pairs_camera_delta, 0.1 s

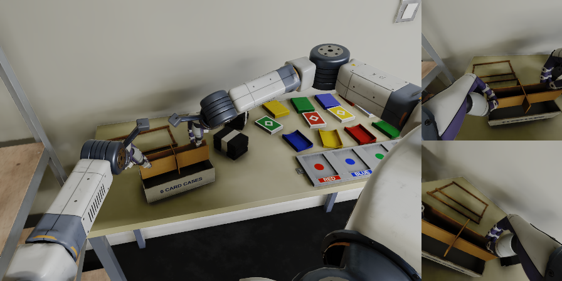R -44 5 853, -7 73 68, -34 -65 68, 0, tips 15 41 124, 23 53 125, 7 53 125, -10 43 56, -22 42 51. L -181 65 788, 44 49 76, 57 50 -65, 0, tips 17 -41 124, 19 -53 125, 6 -45 63, -10 -43 56, -22 -42 51. Base. Camera 671, -3 -78 -63

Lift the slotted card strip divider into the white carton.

R: position x=+0 y=+2 z=+2 rotation rx=+0.0 ry=+0.3 rz=+0.2 thumb thumb_x=+2 thumb_y=+18 thumb_z=-8 index index_x=-2 index_y=-9 index_z=-3 middle middle_x=-1 middle_y=-11 middle_z=-6 ring ring_x=+0 ring_y=+0 ring_z=+0 little little_x=+0 little_y=+0 little_z=+0 | L: position x=+0 y=+2 z=+2 rotation rx=+0.0 ry=+0.0 rz=+0.0 thumb thumb_x=+4 thumb_y=-18 thumb_z=-7 index index_x=+1 index_y=+19 index_z=-9 middle middle_x=+0 middle_y=+0 middle_z=+0 ring ring_x=+0 ring_y=+0 ring_z=+0 little little_x=+0 little_y=+0 little_z=+0 | base forward=+0 left=+0 turn_left=+0.0
